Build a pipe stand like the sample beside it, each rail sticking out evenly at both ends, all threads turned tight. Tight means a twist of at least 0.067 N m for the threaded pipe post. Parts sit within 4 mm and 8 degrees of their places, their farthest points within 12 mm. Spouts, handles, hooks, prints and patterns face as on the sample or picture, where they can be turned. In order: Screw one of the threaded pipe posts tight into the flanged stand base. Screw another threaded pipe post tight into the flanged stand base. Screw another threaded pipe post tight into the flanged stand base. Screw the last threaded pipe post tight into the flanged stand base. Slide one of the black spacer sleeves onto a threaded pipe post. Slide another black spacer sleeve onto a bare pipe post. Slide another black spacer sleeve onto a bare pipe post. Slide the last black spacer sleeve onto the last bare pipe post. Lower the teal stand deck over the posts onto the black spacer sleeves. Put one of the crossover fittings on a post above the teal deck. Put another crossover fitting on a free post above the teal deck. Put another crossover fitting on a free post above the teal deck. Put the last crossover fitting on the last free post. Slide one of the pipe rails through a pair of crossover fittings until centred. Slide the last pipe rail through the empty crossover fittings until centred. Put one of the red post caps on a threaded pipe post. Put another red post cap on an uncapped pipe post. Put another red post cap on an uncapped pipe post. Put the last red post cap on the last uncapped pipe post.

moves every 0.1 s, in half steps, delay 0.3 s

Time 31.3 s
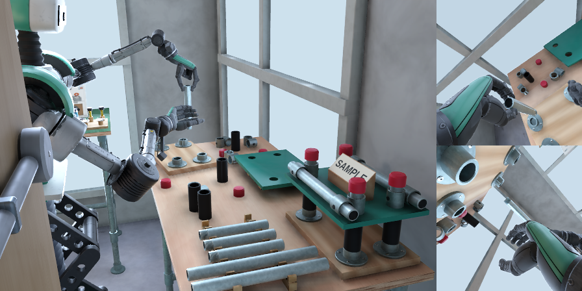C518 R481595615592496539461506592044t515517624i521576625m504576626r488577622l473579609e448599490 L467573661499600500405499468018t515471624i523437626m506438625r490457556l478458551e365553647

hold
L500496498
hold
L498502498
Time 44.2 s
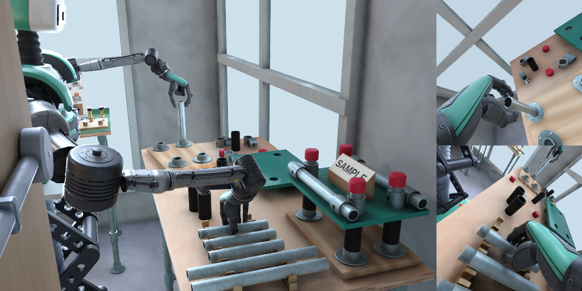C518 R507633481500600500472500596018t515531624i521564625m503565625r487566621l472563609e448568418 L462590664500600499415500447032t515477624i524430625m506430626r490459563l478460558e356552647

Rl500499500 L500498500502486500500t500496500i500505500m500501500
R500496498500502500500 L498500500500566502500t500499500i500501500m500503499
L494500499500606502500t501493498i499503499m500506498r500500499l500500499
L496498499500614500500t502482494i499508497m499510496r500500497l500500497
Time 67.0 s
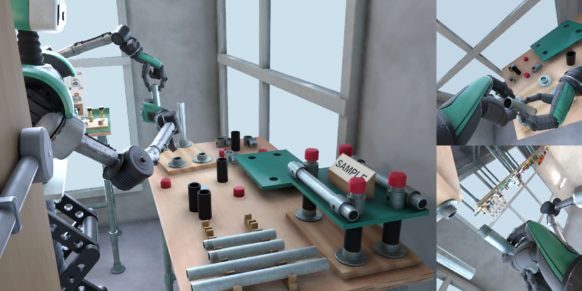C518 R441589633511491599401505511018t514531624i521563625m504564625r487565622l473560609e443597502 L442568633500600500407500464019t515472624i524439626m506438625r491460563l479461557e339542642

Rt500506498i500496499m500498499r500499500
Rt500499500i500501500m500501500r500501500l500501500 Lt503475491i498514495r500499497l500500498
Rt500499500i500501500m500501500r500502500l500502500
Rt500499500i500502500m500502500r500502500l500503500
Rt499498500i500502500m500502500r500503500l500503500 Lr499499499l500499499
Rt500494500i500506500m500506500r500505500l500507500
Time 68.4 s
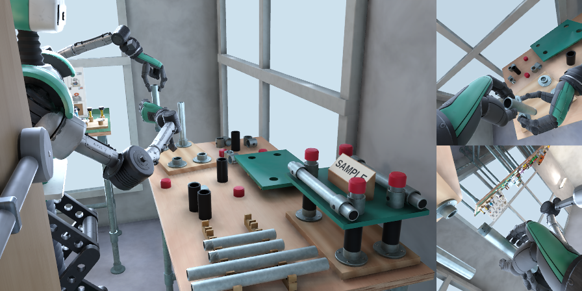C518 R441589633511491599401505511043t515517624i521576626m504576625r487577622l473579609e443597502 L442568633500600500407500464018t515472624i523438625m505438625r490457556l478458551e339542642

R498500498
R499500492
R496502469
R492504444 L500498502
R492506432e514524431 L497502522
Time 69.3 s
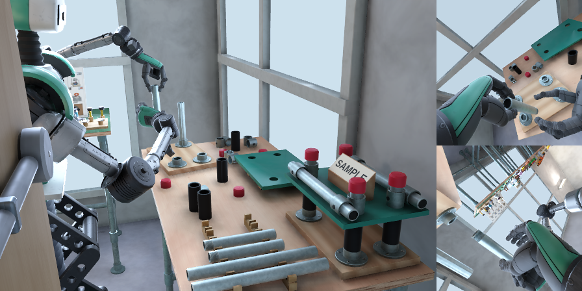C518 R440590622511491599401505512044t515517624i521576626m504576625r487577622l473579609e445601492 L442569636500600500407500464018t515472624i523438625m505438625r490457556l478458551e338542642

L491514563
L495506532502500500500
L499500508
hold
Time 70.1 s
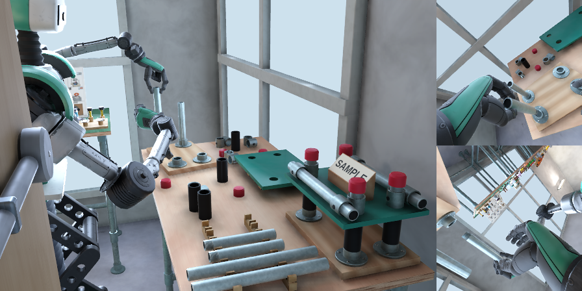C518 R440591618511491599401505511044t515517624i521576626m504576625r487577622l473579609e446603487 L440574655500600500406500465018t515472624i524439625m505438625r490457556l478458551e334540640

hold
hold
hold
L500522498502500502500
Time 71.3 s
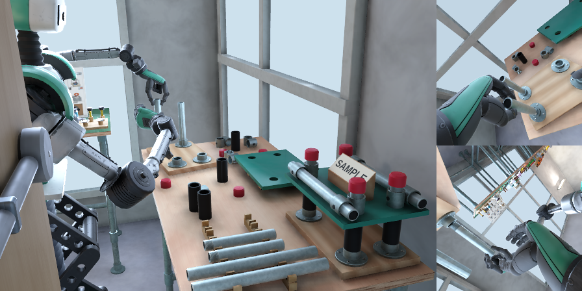C518 R440591619511491599401505511044t515517624i521576626m504576625r487577622l473579609e446603487 L440587654498600501407499464018t515472624i524439625m505438625r490457556l478458551e333540639

L500508498
L500502498
hold
hold
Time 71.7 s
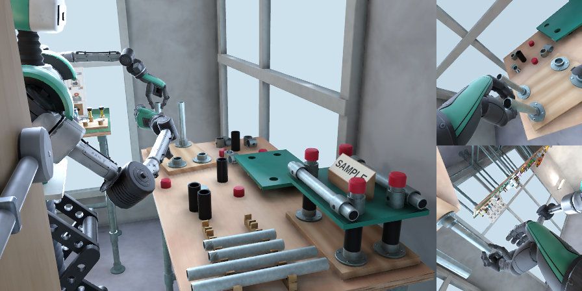C518 R440591618511491599401505511044t515517624i521576626m504576625r487577622l473579609e446603487 L440590655498600502407499464018t514472624i524439625m505438625r490457556l478458551e333540639

R510502473495504505500t500505500i500496500m500495500r500495500l500495500 L496496499498500498500t501486496i498508497m500507497
R522506447488508512500t501508499i500496499m500499500 L494496499497500495500t500499500i500501500m500501500
R534510422481512517500t500502500i500498500m500499500r500498500l500498500e531490414 Lt500501500i500499500m500499500
R540512407477516521500t500503500i500498500m500499500r500499500l500499500e535478400 L498496498500494498500t500501500i500498500m500498500
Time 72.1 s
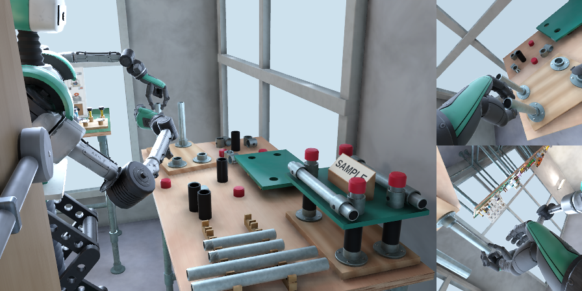C518 R440591618511492599401505511044t515517624i521576626m504576625r487577622l473579609e446603487 L440590654498600501407499464018t514472624i524439625m505438625r490457556l478458551e333540639

R545514399476518523500t501512498i500493499m500496499e530470393 L500498498500462500500t500501500i500498500m500498500
R543514401476518523500t500501500i500499500m501500500 L498498498500428500500t500503500i500499500m500498500
R542514403476518523500t500497500m500499500 L500500498500410500500t500505500i500494499m500493499r500501504l500501503
R544514403474516523500t499493501m500500501 L500500500500406498500t501495500i499501500m501501499r500503510l501503509
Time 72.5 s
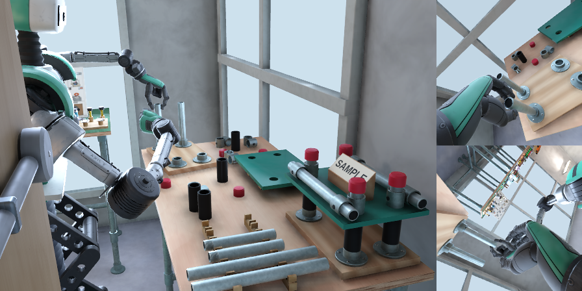C518 R449595598523511597403493524032t515524624i521571625m504573625r487573622l473575609e453599464 L440590654500600500411500454023t514474624i524435626m505435626r490457556l478458551e332539639

R546514404474516523500e503450409 L502500500500404500500t501493499i499504499m501505498
R546514406474518523500e499446413 L502498500502418500500t502484497i499510499m501511498r500501504l501501504
R546514406474518523500e490448418 L502500500502490502500t502478493i499513496m500512496r500499498l500499498
R546514404476516523500e483450425 L498502500500566502500t504473490i498514496m499514495r500500497l501500497
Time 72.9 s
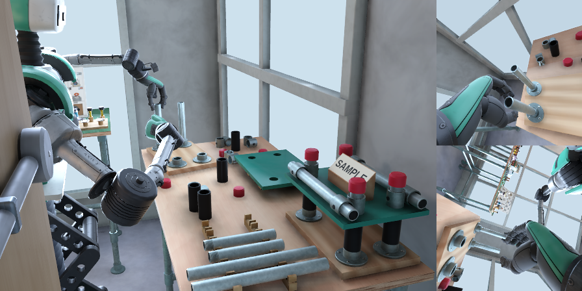C518 R459599577531533589409483538034t515522624i521571625m504572625r487573622l473574609e455590444 L439590654501600499458500409023t515472624i524434626m506434625r490460564l479461558e343545644

R544512403477516521500 L496500497498604502500i498512496r500500497l501500497
R544514405475518521500 L496500497498612500500r500500497l501499498e430460466
R543514413477516521500 L498500500500606500500t503477492m500512495l500500498
R540514421479514519500 L500500500500598498500t503481494i498511497m500510496r500500497l500500498
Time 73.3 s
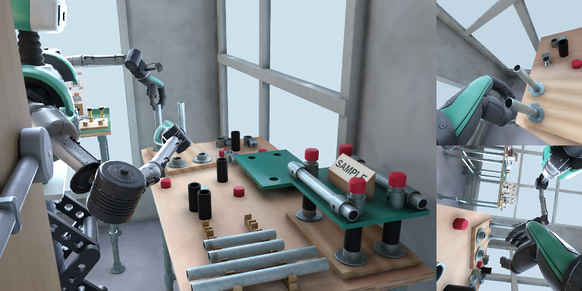C518 R468602559534551579417477551034t515522624i521571625m504572625r487573622l473574609e453582431 L440590654500600500444500417018t515470624i524437625m506437625r490459562l479461556e342544643

R540512423479514519500 L500500502498594498500t502484495i498510497m500509497r500499497l500500498
R540512421479514519500 L500500502498594498500t502486496i499508498m500507497l500499498
R542512419479516519500 L500500502498596500500t501491498i499505499m500505499r500500499l500500499
R543514415477516519500e482464473 L500500502500602500500t500497499i500502499m500501499r500501501l500500501
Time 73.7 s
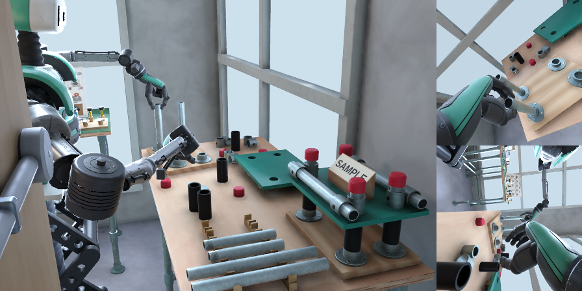C518 R476606540534568565427475564034t515522624i521571625m504572625r487573622l473574609e447573419 L440590654500600500403500476018t515470624i524437625m506437625r490460559l479460554e332538639

R548516408475516521500 L500500502500610500500t499500500i499500500m500499500
R548516406474518523500 L500500502500612500500t500501500i500499500
R548518406474518523500 L500500500500592500500t500502500i500498500m500499500
R548518404474518523500 L500500500500514500500t500502500i500498500m500498500
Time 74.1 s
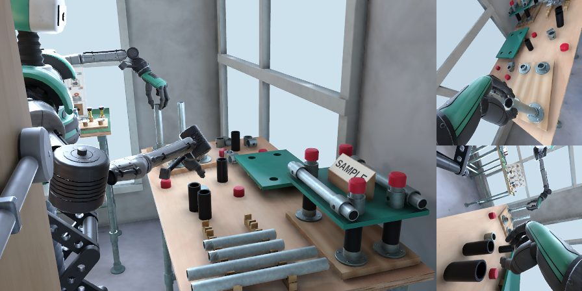C518 R485609522530582549438477575034t515522624i521571625m504572625r487573622l473574609e443567413 L440590654500600500412500547020t515471624i524436626m506436625r491460558l479460553e339544642

R548516404474518523500 L500500500502434500500t500505500i500494500m500494500r500500502l500500501
R546514404475518521500 L494498499502394500500i500495500m500495500r500500503l500500503
R546516406475516521500 L494498497500386500500t500503500r500500504e416460468
R547516412475516521500 L498500498500392498500r500500504l500500503
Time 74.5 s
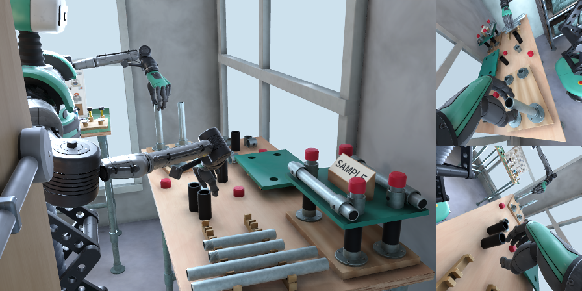C518 R497614498518594527454483587034t515522624i521571625m504572625r487573622l473574609e440562410 L440590655500600500427500568027t515474624i524433626m506433625r491460559l479460554e346548645

R546518420477516519500e516498512 L504500499500402498500m501500500r499499503
R538514433482514516500e516496512 L504498499500408498500r500500502l500500502
R530512446484510514500 L500498498500408498500i500501500r500500502e493484493
R520508460488506510500 L498500498500406500500
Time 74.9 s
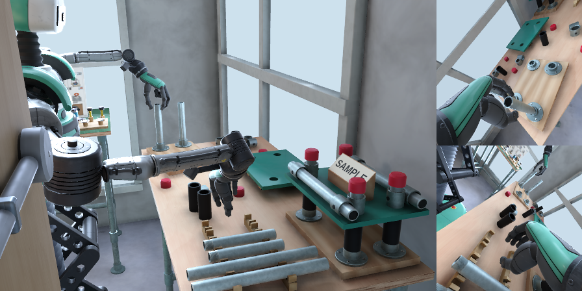C518 R506618478506599509467493594034t515522624i521571625m504572625r487573622l473574609e443562411 L439590654500600500400500497033t515477624i524429626m506429625r490460564l478460557e333540639

R511504477493504505500 L500498500502400500500
L504498501502394498500t500497500i500505500m500504500l501501501
L504498501502390498500t500495500i500506500m500505500
L502500500500408500500i500506500m500505500
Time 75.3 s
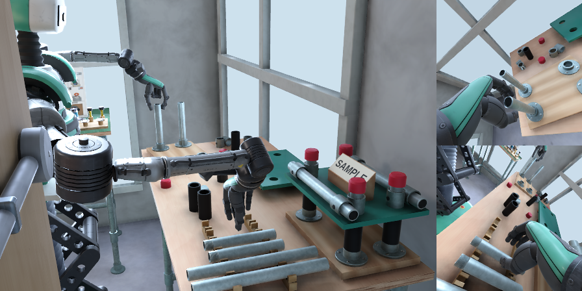C518 R510620469499600501473499596034t515522624i521571625m504572625r487573622l473574609e446562414 L439590654500600499425499434033t515477624i524430626m507430625r490460566l478460559e335539640

L500500500500486502500t500496500m500505500
L498502500500566502500t500496500m500501500
L494500499500604502500t501490497i499506498m499505498r500500499l500500499e418446466
L492500499500608502500t501480493i498511496m499509496r500500497l500500497
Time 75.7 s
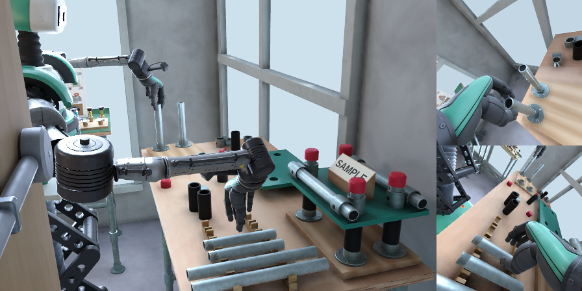C518 R511620469499600500473499596034t515522624i521571625m504572625r487573622l473574609e446563414 L440590654501600500467500406023t515473624i524436626m507434626r490460566l479461559e346546645

L496500501498602500500t501477491i498514495m499513494
L500500502498596498500t501480493r500500497
L499498504498592498500t501478492i498514495r500500497l501499498
L497498504500590498500l501499498
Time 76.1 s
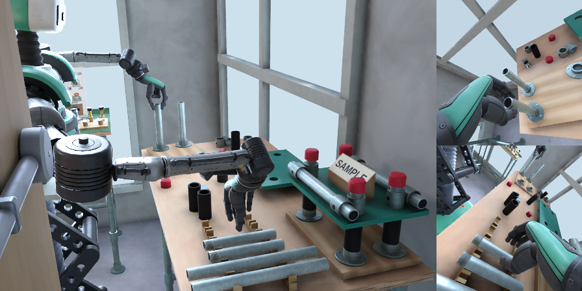C518 R510619469499600501473499596034t515522624i521571625m504572625r487573622l473574609e446562414 L440590654499600500416500446019t516469623i524437625m506435625r490460564l479461558e335539640

L499498504500592500500t501482495i498510497m500509497
L499498504498600500500t500494499i499503499m500503499r500500501l500501501
L501498504498610500500t500501500i500499500m500499500
L501498504498614500500t500502500i500499500
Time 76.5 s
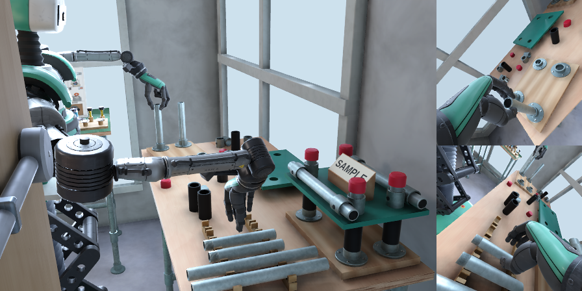C518 R510620469499600501473499596034t515522624i521571625m504572625r487573622l473574609e446562414 L439590654500600501400500509018t516470623i524438625m506436625r491460561l479460555e333539639

L502498502498600500500t500502500i500499500m500499500
L502500500498524500500t499502500i500499500m500498500
L500498498500440500500t499504500i500497500m500496500
L494496497500396500500i500497499m500497499e411458473
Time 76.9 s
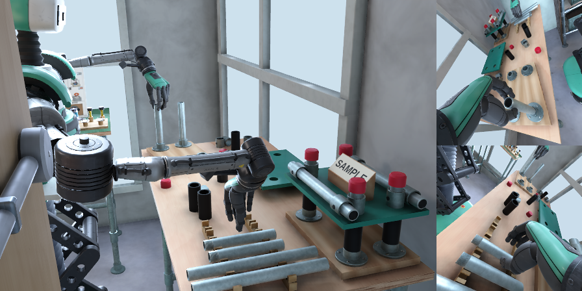C518 R510620469499600500473499596034t515522624i521571625m504572625r487573622l473574609e446562414 L440590655500600501441500580023t517472624i525435626m506434625r491460562l479461556e351550646

L494496497500390498500
L500498498501396496500i499497500m500499500r500500502l500500501
L504498499500404498500l500500502e457470478
L502500498498410498500t500501500
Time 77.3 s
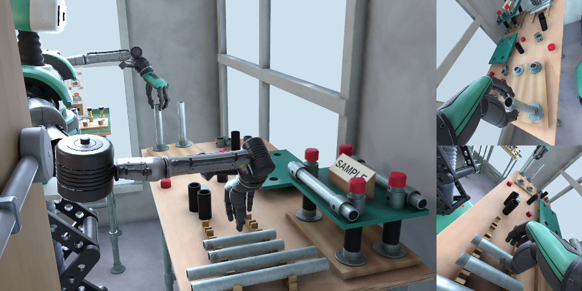C518 R510620469499600500473499596034t515522624i521571625m504572625r487573622l473574609e446563414 L439590655499600500406499534029t516475624i525432625m506430624r491460562l479461556e338543642

L500500498498410498500r499500502l500500502
L498502498500408500500t499501500
L502498498502402500500
L504498501502396500500t499499500i500502500m500501500r500500501
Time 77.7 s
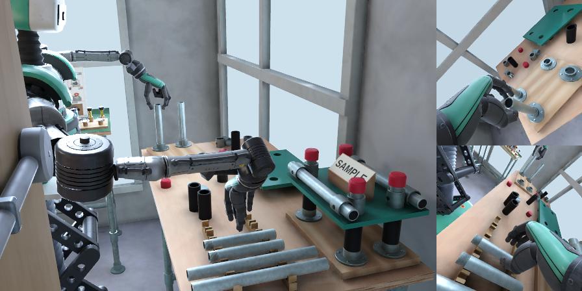C518 R511620469499600501473499596034t515522624i521571625m504572625r487573622l473574609e446562414 L439590654500600500403500476031t516476624i524430625m506430625r491460564l479461558e332539639

L504498503500390498500t500496500i500505500m500504500
L502500502500392498500i500505500
L500500500500426500500i500505500m500504500
Lt500497500i500504500m500504500
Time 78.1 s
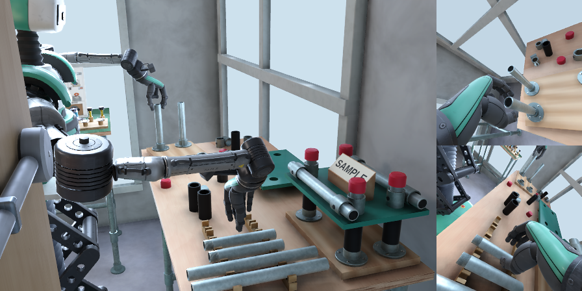C518 R510620469499600500473499596034t515522624i521571625m504572625r487573622l473574609e446562414 L440590654501600500452500412029t515475624i524431625m506431625r490460566l479461559e342542643

Lt500500501
R498498500 L498500498500500502500t501492499i499504499m500503499r500500499
L498500498t502482495i499509497m500507497r500500497l501499498
L498500500500500502500t502474490i498513495m500511495
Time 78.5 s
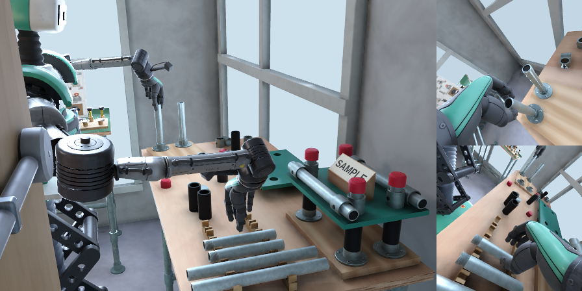C518 R511620469499600500473499596034t515522624i521571625m504572625r487573622l473574609e446562414 L440590654502600500482500402022t515473624i524436626m506435625r490460566l479461559e350549646

Lt502477491r500500497l501500497
Lt502476491i498514495m500513495r500500497l500500498
Ll500500498
L498502502r500500497l500500498
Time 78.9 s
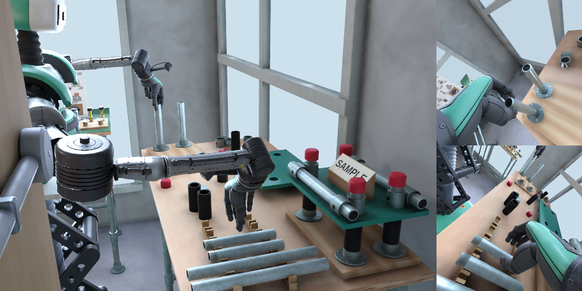C518 R511620469499600500473499596034t515522624i521571625m504572625r487573622l473574609e446562414 L440590654501600500482500402019t516470624i524437625m506436625r490460563l479460557e351549646

Lt502478492i497513496m499511496r500500497l501499498
Lt501480493i497512496m499510496l500499498
Lt501481494i497511497m499509497r500499497l500499498
Lt501482495i498511497l500500498
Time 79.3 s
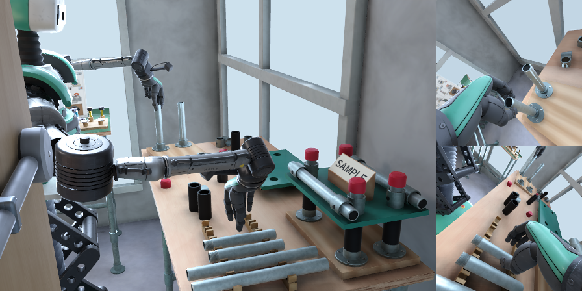C518 R510620469499600501473499596034t515522624i521571625m504572625r487573622l473574609e446562414 L440590654501600500482500402018t516470624i525437625m507436625r490460560l479460554e351549646

R500508500 L498502500500520500500t501483495i498510497m500508497l500499498
R500526502 L498502500500564500500t501484495r500499499
R500542502 L498504500500598500500t501485496i498509498m500506498e414438467
R500546500 L496504499498608500500t501486496i499508498r500498499
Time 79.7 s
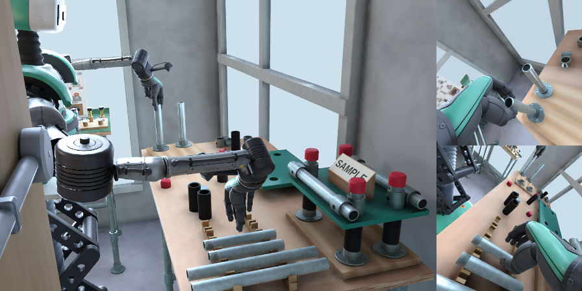C518 R511620469499600501473499596034t515522624i521571625m504572625r487573622l473574609e446562414 L440590654501600500481500402019t516471624i524437625m506436625r490459557l479459552e351549646

R500544500 L496504499498606500500
R500532502 L498504500500600500500t500488497
R500524500 L498504500500594500500t500489497m500506498
R500514500 L498504502498592500500i498508498r499499500
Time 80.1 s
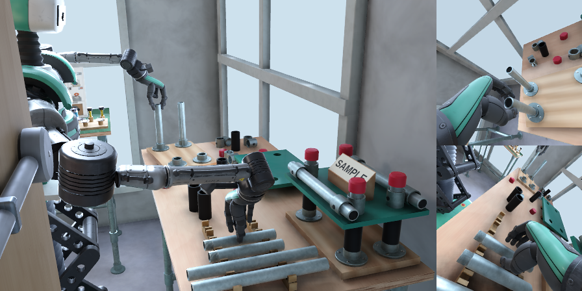C518 R511629469499600501473499596034t515522624i521571625m504572625r487573622l473574609e446566415 L440590654500600500418500442019t516470624i524437626m506436625r490458556l478458551e334537639

L498504502498590500500t501490497i498507498
R500500500t500504500i500496500m500495500r500495500l500496500 L500504502500594500500t500494499i499504499m500503499
R500500500t500505500i500495500l500495500 L500504502500604500500t500499500i500501500m500501500r501500500
Rm500495500r500495500 L500504502498612500500t500501500i501499500m500499500r501501500
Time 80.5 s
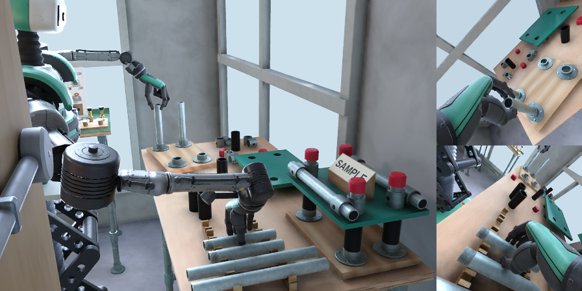C518 R511633469499600501473499596034t515522624i521571625m504572625r487573622l473574609e447567416 L440590654500600500400500497019t515471624i524437626m506436625r490457556l478458551e333538639

Rt500504500i500495500m500494500r500494500l500495500 L500504502498614500500t500501500i500499500m500498500
Rt500503500i500495500m500495500r500495500l500495500 L500502502498580500500t500502500i500498500m500498500
Rt500503500i500495500m500494500r500497500l500495500 L500500500500496500500t500503500i500498500m500497500
Rt500499500i500499500m500499499l500495500 L498498500502422500500t500505500i500493499m500496500r500501502l500501502
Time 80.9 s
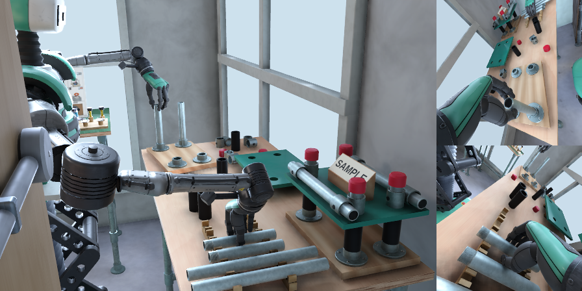C518 R511633469499600501473499596025t515527624i521567625m504567626r487568622l473570609e447567416 L439590654501600500425500567022t515472624i525435626m506435625r491457556l478458551e343546644

Rt501509498i499496499m500498499r500498499l500495500 L494498497500392500500t500503500i499494499r500503503l500501503e413454471
Rt502520494i499491497m500495498r500496499 L497498495500390498500t500502500r499501506l501503504
Rt503529489i499486495m500492497 L500498498500398498500i499500500r499501504l501501505
Rr501495498 L502498498500406498500r500500503l500500503
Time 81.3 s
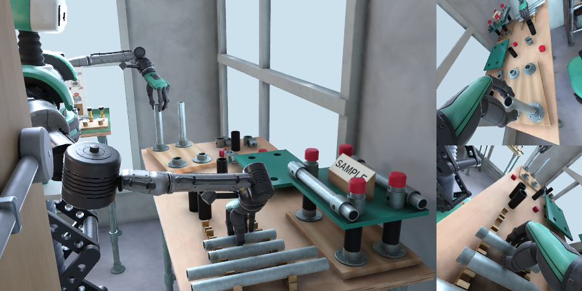C518 R511633470499600501473499596022t515527625i521564626m504564626r487565622l473564609e447567416 L439591655500600501417500556030t515476624i525431626m506431625r491458557l478459552e345547644

Rt502527490i500485495m501490496l500497499 L502498498500408498500r500500502l500500503
L501498496500410498500r500500502e497488495
Rt502526490 L501500496500408500500r500500502l501501502
Rr500496499l500498500 L502500498500400500500r500500502
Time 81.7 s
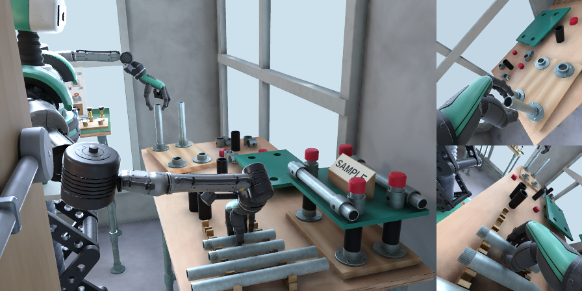C518 R511633469499600501473499596017t516531624i521563625m504563626r487565622l473562609e447567416 L439591655500600500401500487032t515477624i523429625m506430625r490460562l478460557e333538639

L502498500500392498500t500496500i500503500m500504500r500500502l500500501
L502498502502388498500t500495500i500504500m500505500
L500500500502414500500i500504500
L500500500500496502500t500496500i500505500m500504500
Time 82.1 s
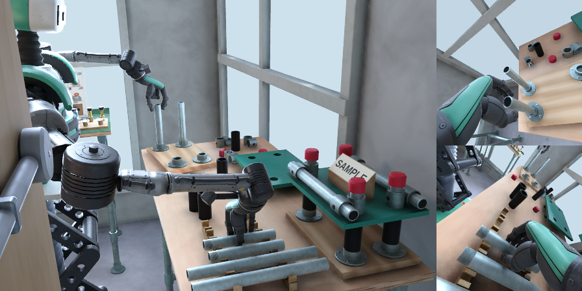C518 R511633469499600501472499596017t516530624i522563625m504563626r487565622l473562609e447567416 L439591654501600499440500420031t515476624i523430625m506430625r490460565l479461559e338540642

L498500500500572502500t500499500i500501500m500501500
L494500499500602502500t501488497i500504499m500506498r500500499l501500499
L494500499500604502500t502477492i499508497m500510495r500500497l501500497
L498500500498598500500t502474490i498513496m500513494e459478476
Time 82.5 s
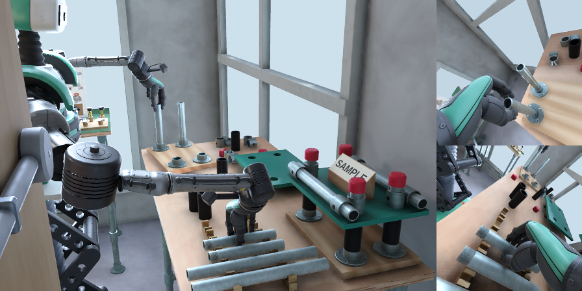C518 R511633470499600501472499596017t516530624i522563625m504563626r487564622l473562609e447567416 L440591654501600500458500409023t515473625i523435625m506435625r490460566l478461559e345545645

L500498502498592498500r500500497
Rt501526490r501495499l501497499 L500498502498588498500t501476491i498514495m499515494r500500497l501500497
L500498502498588498500
L500498500500590500500t501480494i499511497m499512496l500500498
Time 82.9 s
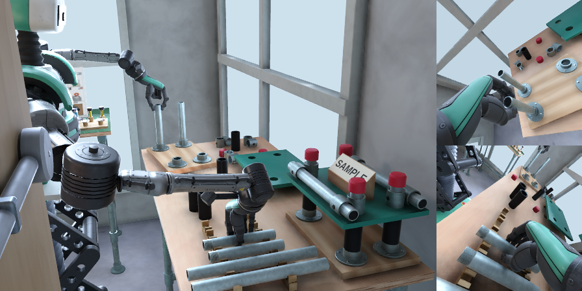C518 R511633470499600501473499596017t516530624i522563625m504563626r487565622l473562609e447567416 L439591654499600500408499460018t516469624i523435625m506435625r490460563l479461557e333535638

L500498502500600500500t500492498i500504499m501504499r500500501l500500501
L500498502500608500500t500500499i500499500m501499500
L502498500500612498500t500501500i500498500m501498500
L500498500500604500500t500501500i499498500m500498500l500500501
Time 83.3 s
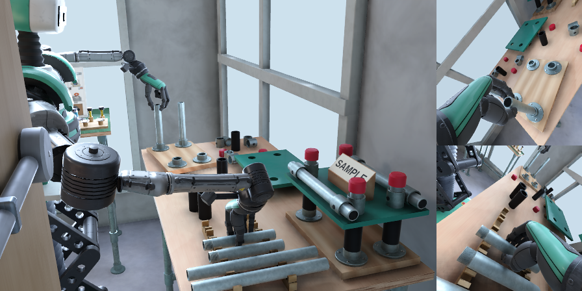C518 R511633469499600501473499596017t516530624i522563625m504563626r488564622l473562609e447567416 L439591654500600500403500524018t516469624i523435625m505436625r490460560l479461554e335540640

L500498500500532500500t500502500i500498500m500498499
Rm500491497r500495498l500499500 L498500498500446502500t500503499i500497500m500497499
L494500497502398502500i500498500
L494498497502388500500t500502500i500499500m500498500r500500501e416450468
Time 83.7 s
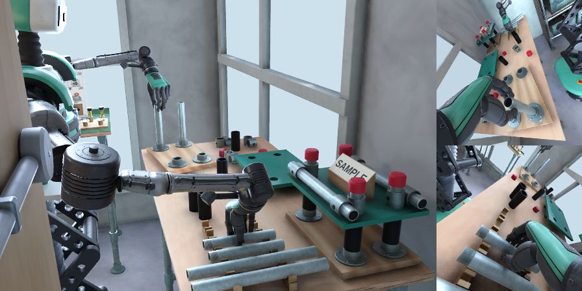C518 R511633470499600500473499596017t516530624i522563625m504563625r488564622l474562609e447567416 L440591655501600500441501581024t516472624i523433625m506433625r490460562l479461556e351550646

L498498498500394498500t499502501r500500502l500500502
L502498498501402496500t499502501i500499500m500499501
L500502498500410498500r500500502
L500500498500412498500r500500502l500500502
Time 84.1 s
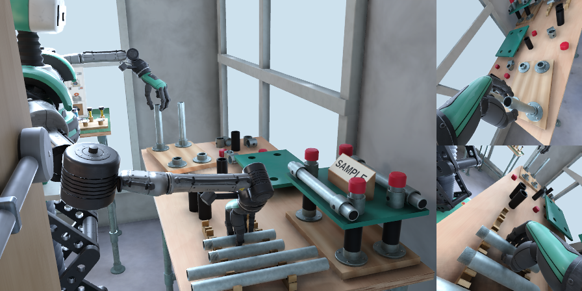C518 R511633469499600501473499596017t516530624i522563625m504563626r487564622l473562609e447567416 L439591655499600500404499527029t516474623i523431625m506431625r490460562l479461556e338543642

L501500496500412500500t500501500
L501498496500406500500
L502498500502398500500t500499500m500501500
L502498502502392500500t500495500i500504500m500505500
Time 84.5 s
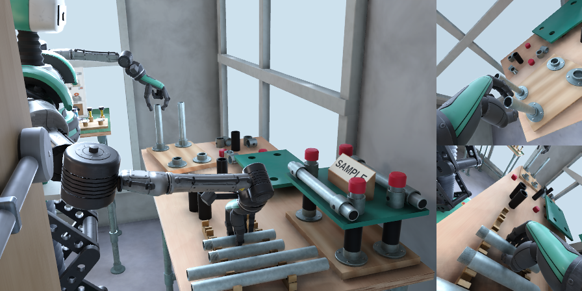C518 R511633469499600501473499596017t516530624i522563625m504563626r487564622l473562609e447567416 L439591654500600499411500455031t515476624i523430625m506430625r491460565l478461559e333534638

L502500500500388500500
L500500500500418500500t500496500i500504500m500505500
L500500498502462500500t500496500i500504500m500504500
Lt500498499i501500500m500502499
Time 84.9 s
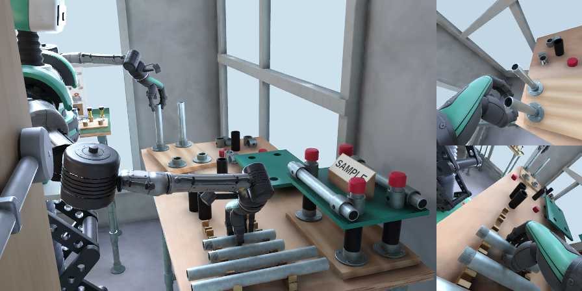C518 R511633469499600501473499596017t516530624i522563625m504563626r487564622l473562609e447567416 L439591654501600499467500406025t515473624i523432625m506433626r490460565l478461560e346544645

L498500498500500502500t501487496i500504498m500506497r500499499l500500498
Lt502478492i499509497m499511495r500500497l501500497
Lt502474490i498513496m499513494
R500478500 L500500500500532500500t502476491i498512497r500500497l501499497
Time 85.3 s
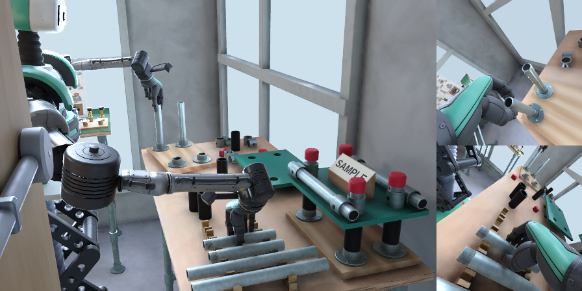C518 R511633469499600501473499596017t516530624i522562625m504563626r487564622l473562609e447567416 L440591654501600500483500401021t515471624i524434625m506435625r491460565l478461559e351550646

R500452500 L500500500498578500500t503475491m500513495r500500497e427432475
R494432513501500494500 L498500500498604500500l500500498
R487430534504498488500 L496500499498610500500r500500497l500500498
R482438554507498483500 L498500500498604500500
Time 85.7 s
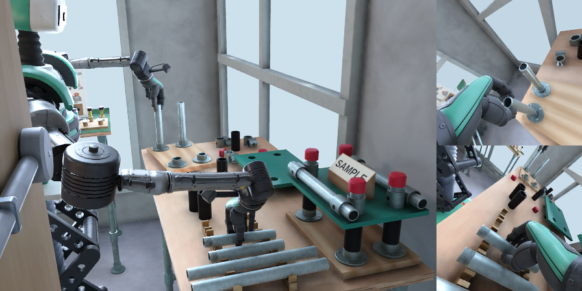C518 R511631470498600500473499596017t516530624i522562625m504563626r487565622l473562609e447566416 L440591654500600500467500406018t514470623i524436625m506436625r491460562l479461556e348547645

R478454566509498479500 L500500500498594498500t503477491r499500497l500499498
R475466573512496475500 L500500500500588498500t503479493i498510497m499512495r499499498l500499498
R473472577512496475500 L500500500500588498500t502480493m499511495
R475472577512496475500 L500500500500590500500t502481493i499509497r500499499
